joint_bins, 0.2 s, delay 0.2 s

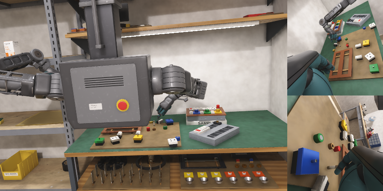R joints 69 27 -72 47 119 -91 -149, 612 -155 63, 25 50 -83, -89 45 0, 37, tips 15 11 125, 15 83 126, 6 43 74, -10 40 66. L joints 63 117 -46 127 136 -70 -46, 321 383 329, 1 1 -100, -51 86 0, 96, tips 15 12 123, 21 -106 124, 4 -106 125, -13 -107 122. Torso joints 377. Base. Camera -924 -256 538, 97 13 -21, 12 -99 -8

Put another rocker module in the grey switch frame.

128 128 128 128 128 128 128 97 128 128 128 128 128 128 128 128 128 128 128 128 128 128 128 128 128 128 128 255 128 128 128 128 128 128 128 128 128 128 128 128 128 128 128 128
